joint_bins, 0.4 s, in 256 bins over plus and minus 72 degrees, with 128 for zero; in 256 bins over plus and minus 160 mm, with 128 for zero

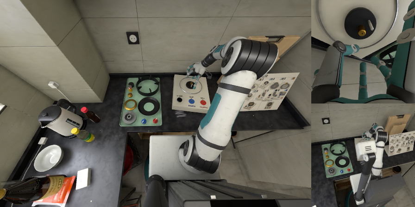R joints 20 33 90 28 58 -113, 655 -108 152, 18 36 -92, 18 90 39, 40, tips 0 -28 147, 113 -37 129, 17 23 147, -16 22 146, -113 -37 129. Torso joints 587. Base. Camera 12 185 759, 53 0 -85, -1 -100 0

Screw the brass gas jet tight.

117 127 130 86 125 131 64 128 128 128 128 128 128 128 128 128 128 128 128 128 128 128 128 128 128 128
